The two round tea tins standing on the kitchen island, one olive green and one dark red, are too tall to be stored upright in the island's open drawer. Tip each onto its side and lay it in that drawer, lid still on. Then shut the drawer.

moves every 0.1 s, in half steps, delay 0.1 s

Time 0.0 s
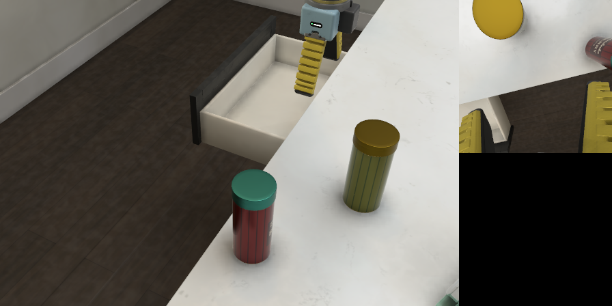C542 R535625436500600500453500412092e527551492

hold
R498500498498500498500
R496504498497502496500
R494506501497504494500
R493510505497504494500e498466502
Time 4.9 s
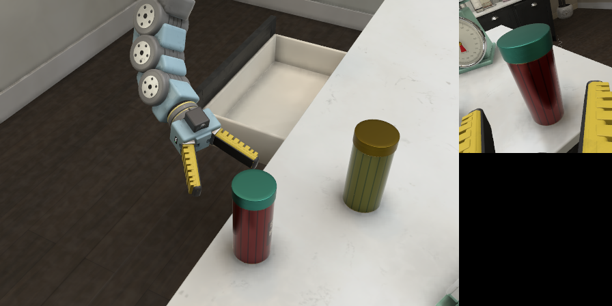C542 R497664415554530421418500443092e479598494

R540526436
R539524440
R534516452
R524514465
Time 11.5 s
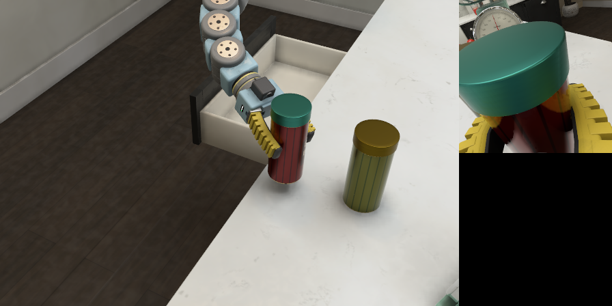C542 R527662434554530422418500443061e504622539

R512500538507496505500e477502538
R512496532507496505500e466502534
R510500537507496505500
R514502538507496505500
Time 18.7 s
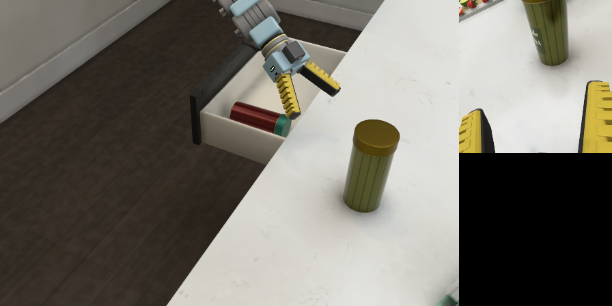C542 R544665467556551434424501436092e495638565

R526492418476516485500
R520494438481512490500
R512498465491508495500
hold
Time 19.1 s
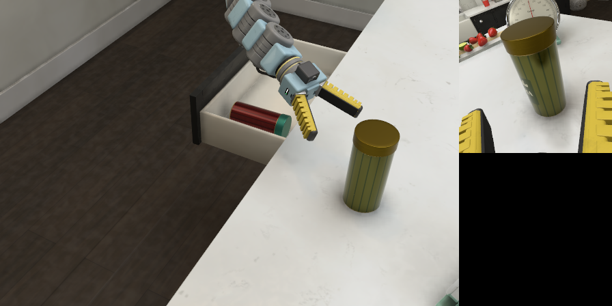C542 R550663450556533424419501441092e507641555

hold
R512508481498502500500
R527514461
R537518444
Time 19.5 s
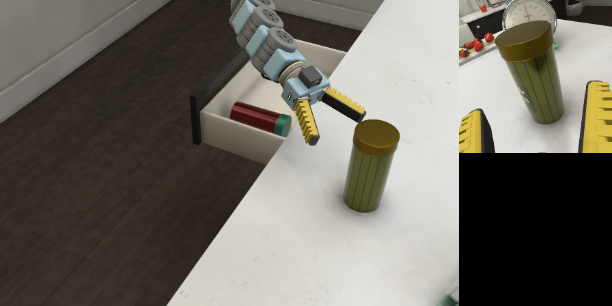C542 R552664446554529421418500443092e510641553

R537526440
R537520442
R530520451
R525520463
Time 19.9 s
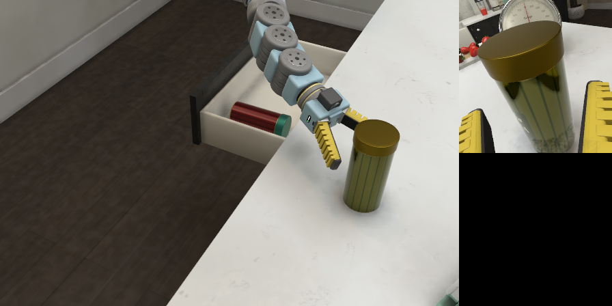C542 R560667433555527421418500443092e519636540

R522514468
R515514480
hold
hold
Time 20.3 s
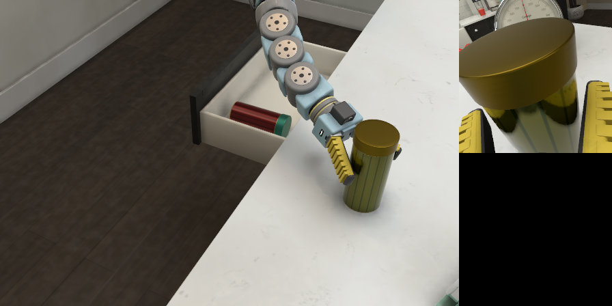C542 R565670427554528421417500444092e522628529

hold
hold
hold
hold
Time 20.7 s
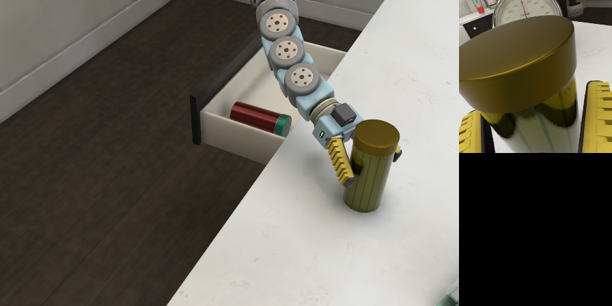C542 R565671426554529421417500444092e522627529

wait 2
R500500498500500500460
R500500498500500500460
R500500500500500500460
R500500502500500500460
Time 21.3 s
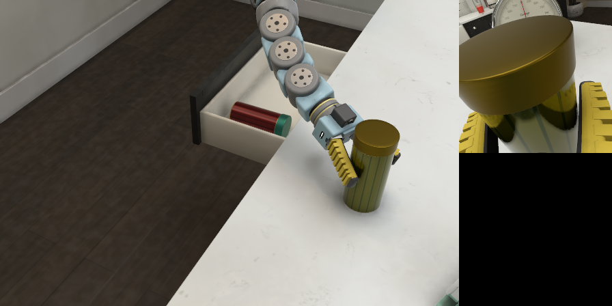C542 R565671426554529421417500444076e522627528

R500500500502500500490
R500500500502500500490
R500498502500500500490
R499484506
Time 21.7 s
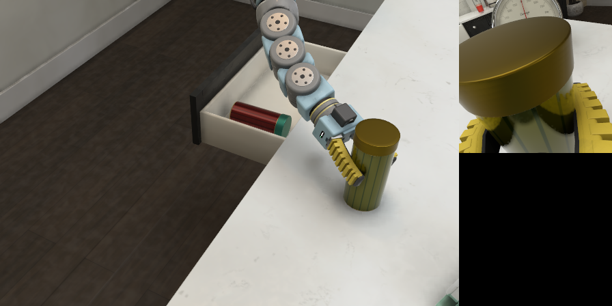C542 R565671426554530421417500444068e522627528

R495466507
R489458511
R490458515
R495466511
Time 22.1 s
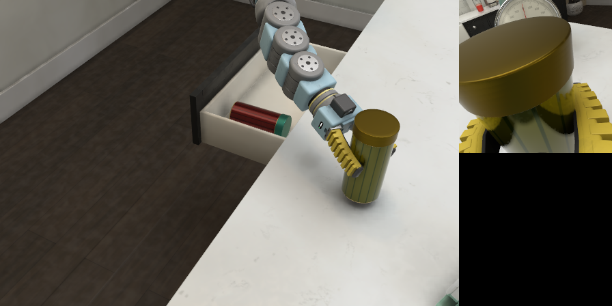C542 R564665428554531421417500444068e522630533

R499484508
hold
hold
hold
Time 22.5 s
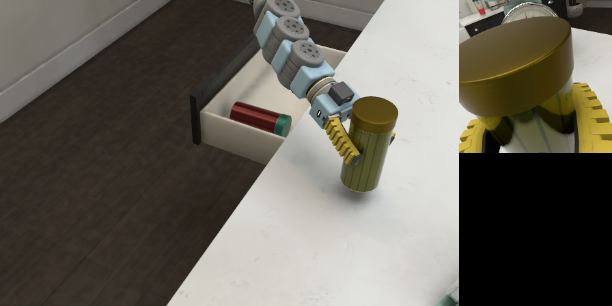C542 R563661430554530421417500444068e521632537

hold
hold
R502498498
hold
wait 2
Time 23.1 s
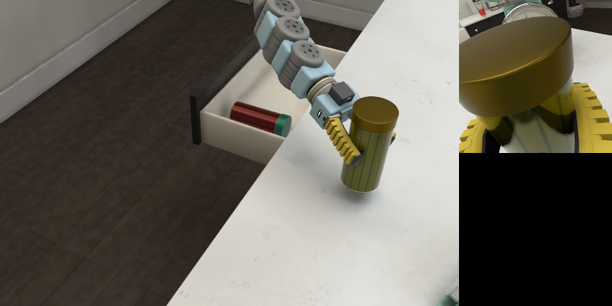C542 R563661429554530421417500444068e521632536

B500503500
B500513500
B500528500
B501542500
B501552500
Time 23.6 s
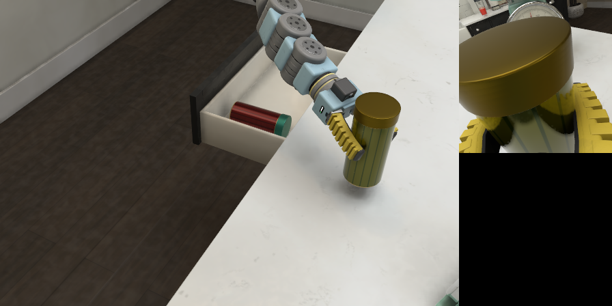C542 R566661434554529421418500443068e524632541

B500556500
B500554500
B500546500
B500535500
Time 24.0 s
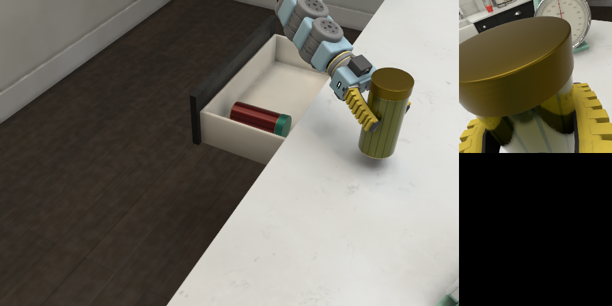C542 R577661456554530421417500444068e535632562

B501520500
hold
hold
hold
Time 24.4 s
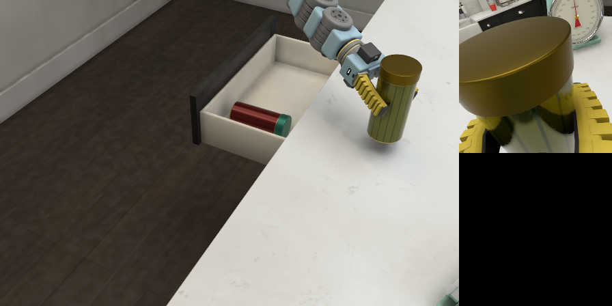C542 R583661465554529421417500444068e541632572

hold
hold
R487500523505496505500
R472502549513494510500
